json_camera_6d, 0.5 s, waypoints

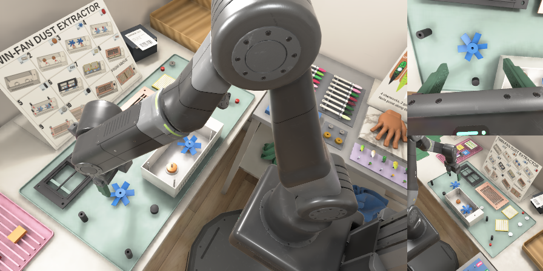R -222 104 718, -12 56 82, 37 -74 56, 93. Base. Camera 790, 12 -57 -82
{"arm": {"position": [-0.222, 0.104, 0.718], "rotation": [-0.921, -0.370, 0.124, 0.373, -0.741, 0.559], "gripper": 0.093}, "base": [0.000, 0.000, 0.000]}

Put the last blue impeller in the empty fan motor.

{"arm": {"position": [-0.238, 0.163, 0.798], "rotation": [-0.921, -0.372, 0.119, 0.371, -0.737, 0.565], "gripper": 0.093}, "base": [0.000, 0.000, 0.000]}
